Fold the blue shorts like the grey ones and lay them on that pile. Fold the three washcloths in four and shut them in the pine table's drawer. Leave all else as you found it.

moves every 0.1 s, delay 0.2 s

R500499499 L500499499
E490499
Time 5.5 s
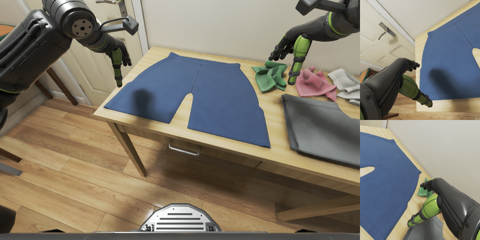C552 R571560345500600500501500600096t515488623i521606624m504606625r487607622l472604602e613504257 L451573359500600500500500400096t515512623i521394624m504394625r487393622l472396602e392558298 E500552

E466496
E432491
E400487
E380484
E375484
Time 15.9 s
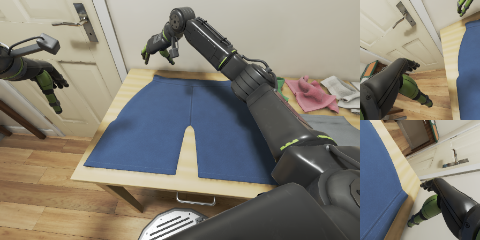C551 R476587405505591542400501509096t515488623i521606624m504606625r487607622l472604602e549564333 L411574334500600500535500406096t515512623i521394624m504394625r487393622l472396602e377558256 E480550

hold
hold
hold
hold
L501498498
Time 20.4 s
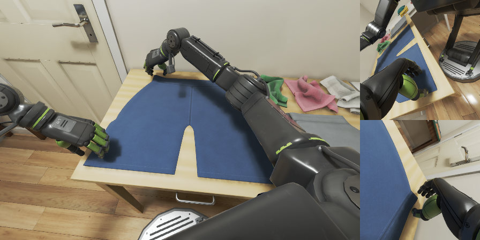C550 R472601406504591542400500509046t515517624i521577625m504577625r488578622l473580609e545571333 L432601302500600500400500506046t515484624i521423625m504422626r488422622l473420609e375578246 E480550

hold
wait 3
L501498499
hold
hold
hold
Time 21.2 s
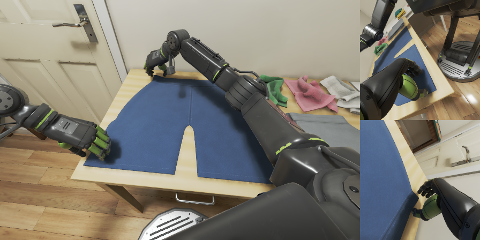C550 R472602406504591542400500509046t515517624i521577625m504577625r488578622l473580609e545571332 L433602302500600500400501510046t515484624i521423625m504422626r488422622l473420609e376578247 E480550

R501500499500501501500 L501501499501500501500
R501502499 L501503499
R501505499500500501500 L501505499
R501506499501499502500 L501506499
R502506499 L501507499
R502505498500500501500 L501506499
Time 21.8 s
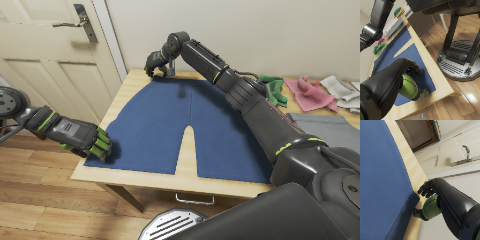C550 R472604406503591542400499510046t515517624i521577625m504577625r488578622l473580609e546572332 L433604302500600500400500510046t515484624i521423625m504422626r488422622l473420609e376579246 E480550

R501503498500500501500 L501504499
R501502499500500501500 L501502499
R500501499500500501500
L501500500
hold
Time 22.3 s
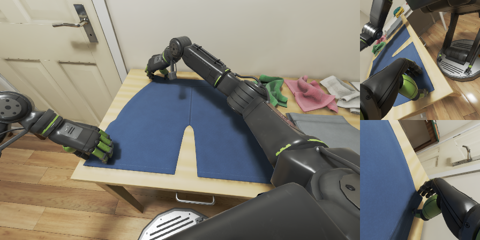C550 R473607406501591542400497509046t515517624i521577625m504577625r488578622l473580609e547575332 L433607302500600500400500510046t515484624i521423625m504422626r488422622l473420609e376580245 E480550

L501499499
R501499499
R501500500 L501500499
R501501500 L501502499
R501502500 L500503499
R501502501 L500502500
R500501501 L500502500
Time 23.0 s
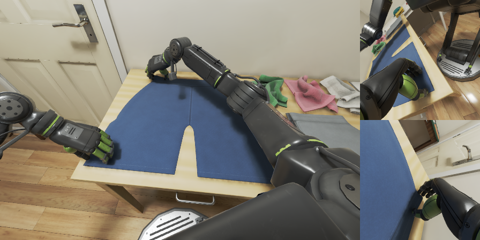C550 R473607406501591542401496509046t515517624i521577625m504577625r488578622l473580609e547575332 L433608302500600500400500510046t515484624i521423625m504422626r488422622l473420609e376580245 E480550

R500501501 L501502499
R501502501 L500502499
R501502500 L500502500
R501502500 Li500500501
hold
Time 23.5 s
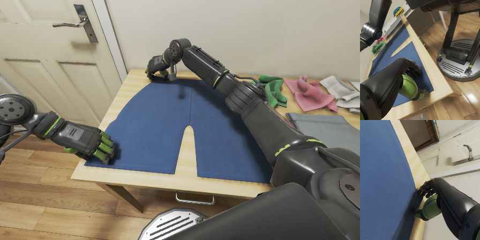C550 R473608407501591542400496509046t515516624i521577625m504577625r488578622l473580609e546575332 L433609302500600501400500510046t515484624i521423625m504423625r488422622l473420609e376581245 E480550

R501502501
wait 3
Rt500501501 Li500499500
Rt500505500i500496500m500495500r500495500l500496500 Lt500495500i500506500m500505500r500505500l500504500
R503503500 L502503499
R504503500t500505500i500496500m500495500r500495500l500496500 L502502499t500495500m500505500r500505500l500504500
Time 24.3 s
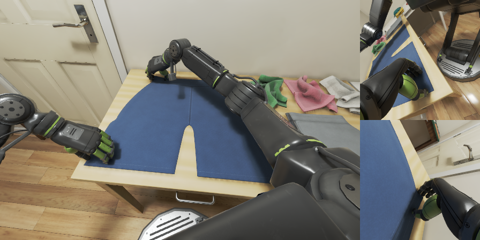C550 R472608407501591542401497509046t515516625i521577625m504577625r488578622l473580609e546575332 L433608302500600500401500510046t515484624i521423626m504423625r488422622l473420609e376581246 E480550

R504502500t500505500i500496500m500495500r500495500l500496500 L502502499t500496500i500506500m500505500r500505500l500504500
R504503500t500504500i500496500m500495500r500495500l500496500 L502502499t500496500i500507500m500505500r500505500l500504500
R504503500t500505500i500496500m500495500r500495500l500496500 L502502499t500496500i500507500m500505500r500505500l500504500
R504503500i500496500m500495500r500495500l500495500 L502503499t500496500i500507499m500505500r500505500l500505500
R504503500t500505500i500496500m500495500r500494500l500495500 L502503499t500496500i500508499m500505500r500505500l500505500
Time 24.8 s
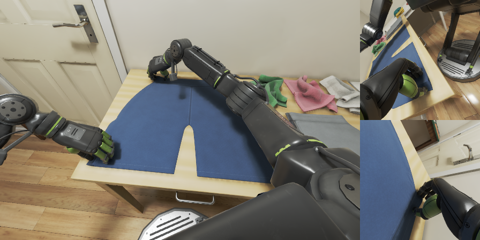C550 R473608407501591543401497509035t515521624i521572625m504569625r488570622l473573609e547576332 L434608302501600500400501510033t515478624i521430626m504429625r488430622l473427609e376581246 E480550

R504503500t500505500i500495500m500495500r500494500l500495500 L502502499t500495500m500505500r500505500l500505500
R505503500t500505500i500495500m500495500r500494500l500495500 L502502499t500495500i500506500m500505500r500505500l500505500
R505503500t501505500i500495500m500495500r500494500l500495500 L502502499t500495500i500506500m500505500r500505500l500505500
R505503500t501506500i500494500m500495500r500494500l500495500 L502503499t500495500i500506500m500505500r500505500l500505500
R505504500t500506500i500494500m500494500r500494500l500494500 L502503499t500495500i500507500m500505500r500506500l500505500
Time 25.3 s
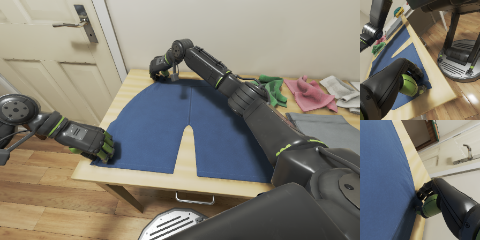C550 R475608407501590543401496509024t514526625i521567626m504562626r488561622l472566609e548576332 L436608302500600501400500510020t515472625i521437626m504437625r488438622l472434609e377581247 E480550

R505504500t500506500i500493500m500494500r500494500l500494500 L502502499t500494500i500507500m500505500r500506500l500505500
R505504500t500507499i500493499m500494499r500494500l500494500 L502503499t500493499i500502499m500505500r500506500l500506500
R505504500t501507499i500491499m500494499r500494500l500494500 L503503498t500492499i500500499m500506500r500506500l500506500
R505504500t501507499i500492499m500494499r500495499l501494500 L503502498t500496499m500506500r500506500l500506500
Ri500492499m500495500l501494500 Lt501497499m500506499l500506500
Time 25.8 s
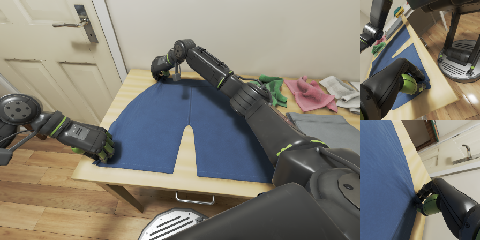C550 R476608406500590543401496509009t514533625i521560626m504553626r487551622l472556609e550576332 L437608302500600501400500510008t515467625i521443626m504445626r488448622l472444609e377582247 E480550

Rt500503499i500495499m500499499 Lm500507499
Rt502517495i499489496m501495497 Lt502482495i500508497m500503498r500500499l501501500
Rt503530488i499482493m501491495 Lt504469488i499515494m501506496
Rt505538481i498478490m501488494 Lt506461481i499519492m501509494
Rt505537481 L501502499
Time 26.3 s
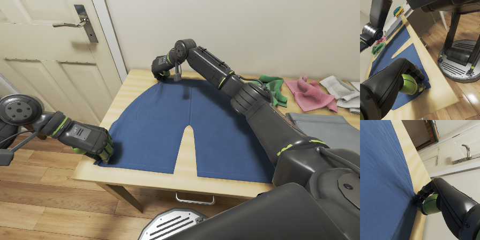C550 R477608406500590543401496509004t515534625i521556626m504551626r487547621l473549610e550576331 L438608302500600501400500510004t514466625i521444625m504450626r488453622l472450610e377582248 E480550

Rm501487493 Ll500501500
Lt505463481m501511494r500501500
Rt504537481m499486493
hold
hold
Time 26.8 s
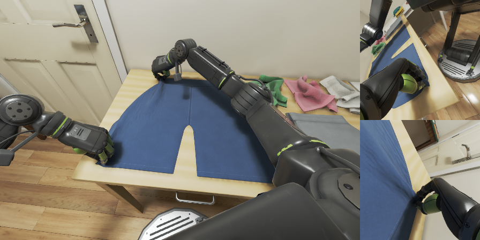C550 R477608407500590543401495509002t517536624i524554626m509553627r487547621l473549610e551576332 L438608302500600501400500510000t515462624i525448624m503449625r487452621l473450610e377582248 E480550

R503502499 L502495499
R504499499 L504488498
R504495499 L507480498
R504490499499500499500 L509474498m503510495
R504488499500500499500t502534483i496482491m496486493 L510472498499500500500
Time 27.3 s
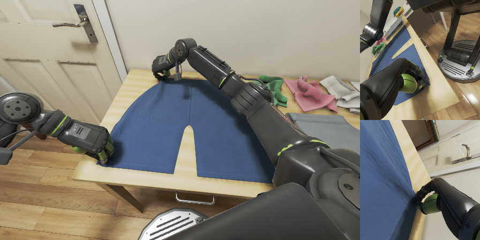C550 R477608406500591542401496509002t517536624i524554626m509553627r487547621l473549610e551576331 L438606302500600500400500510000t515460624i525447625m502450625r487453621l473451610e377581248 E480550

R504488499t501527489i496486494m496489495 L511472498i494516492
R504489499t501519493i499490496m496491495 L512473498498500500500
R504489500t502522492i501488496m498489495 L514473498i493515493
R504490500t502521492i499489495 L515474498498500500500
R505490499t502519493i499489496m501491496 L516475498498500500500
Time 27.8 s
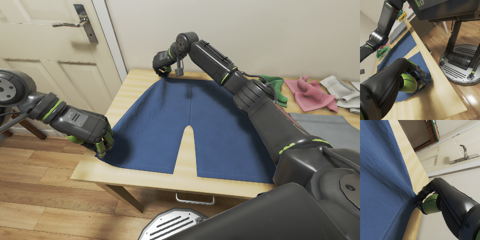C550 R479603406501591542400497509002t515536625i521554626m505553627r487547621l473549610e552574332 L444592301500600499401500510000t516459624i528449624m504449625r487453621l473451610e379576255 E480550

R505491499t502521492i500488495 L516476498498500501500
R505491499t503525490i500486495m501490495 L517477497498500501500
R505492499500500502500t502523491i499487495 L519479497498500502500
R506492499500499503500t501520493i498490496m501491496 L521480497499500503500
R506493498500499504500t501521492i498489495 L522481498499500503500
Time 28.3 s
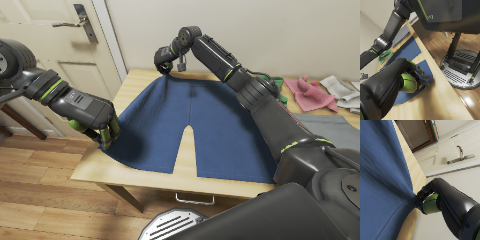C550 R481598406501591542400497509002t516536625i522554626m504553627r487547621l473549610e554572332 L452579300499600495401499510000t516459624i528449624m504449626r487453621l473451610e383569265 E480550

R506492498501499504500t502525490i498487494m501490495 L522482497499500503500
R506493499501499504500t502524491i499488495 L522484497499500503500
R505494499500499503500t501520493i499490496m500491495 L520486497499500503500
R505496499500500502500t502523491i499488495m501490495 L516489497499500503500
R503497499500500502500t502522492 L511492497
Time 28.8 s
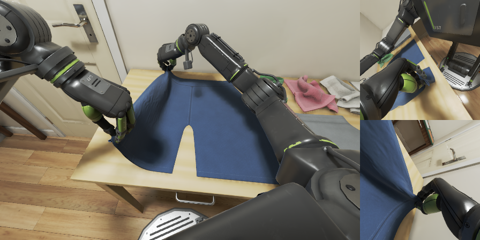C550 R484594405494590543401490507002t515536625i521554626m504553627r487547621l473549610e558573331 L465569299492599492401493510000t516459624i528449624m504449626r487453621l473451610e393560277 E480550

R501498499t502523491 L506496498
R500498499t503526489i500485494m501489494
Rt503530487i500484493m501488494
Rt504533485i499482492m501487493
Rt502526489i498486494m500489494
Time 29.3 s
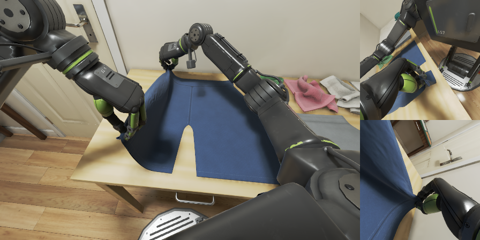C550 R485594405492590542401487507002t515536625i521554626m504553627r487547621l473549610e559574331 L469567298490599492401491511000t516458624i528449624m504448626r487453621l473451610e395558279 E480550

Rt501519493i498490496m499490495
R499499499
Rt501519493 L499499498
R499499499i499489496
hold
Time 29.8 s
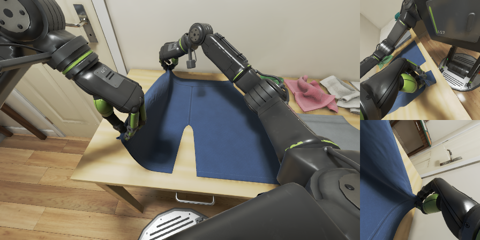C550 R485594405492590542401487507002t516536625i521554626m504553627r487547621l473549610e559573331 L469567298490599492401491511000t516458624i528449624m504448626r487453621l473451610e395558279 E480550

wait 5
R500497499501500502500 L503494499500500501500
R501496499501499503500 L507488500499499503500
R502495499501499505500 L512483502497499504500e513481511
R502495499501499506500 L514481503496500504500e517479512
R502495499501498506500 L514481503497500504500
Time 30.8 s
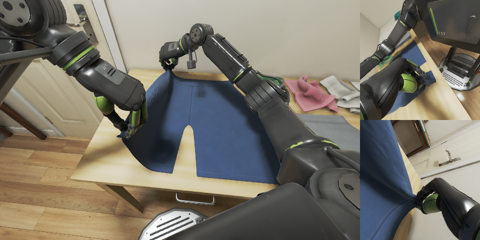C550 R485593405489590543401485506002t516536625i521554626m504553627r487547621l473549610e560574331 L470564299489599491401489510000t516458624i528449624m504448626r487453621l473451610e397555281 E480550

R502496498501498506500 L512482502498500504500
R501495498501499505500 L509485501498500503500e513483506
R500497498501500503500 L506490500e507485502
R499497499 L503494499
L500497498500500500500
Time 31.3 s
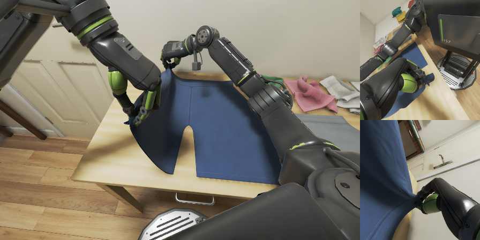C550 R486591405478587544403474504002t516536625i521554626m504553627r487547621l473549610e563577329 L477555300481597485402483511000t516458624i528449624m504448626r487453621l473451610e406543286 E480550

hold
R500499499
hold
hold
B499499500
B496493500
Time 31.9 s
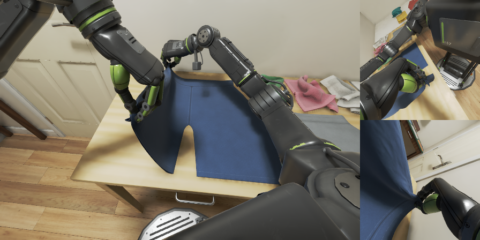C550 R486591405478587544404473504002t516536625i521554626m504553627r487547621l473549610e563577329 L478554300481597485402483511000t516458624i528449624m504448626r487453621l473451610e406542286 E480550

B491481500
B486469500
B481459500
B476451499
B474446499
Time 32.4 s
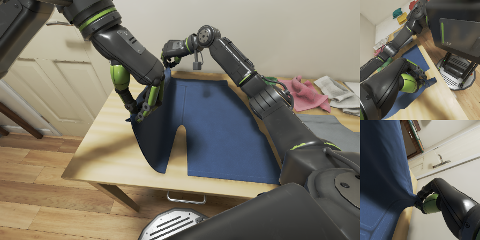C550 R486590405478587545404474504002t516536625i521554626m504553627r487547621l473549610e563577329 L478554300482597485402483511000t516458624i528449624m504448626r487453621l473451610e406542286 E480550

B473444499
B474446500
B476451500
B480457500
B485467499
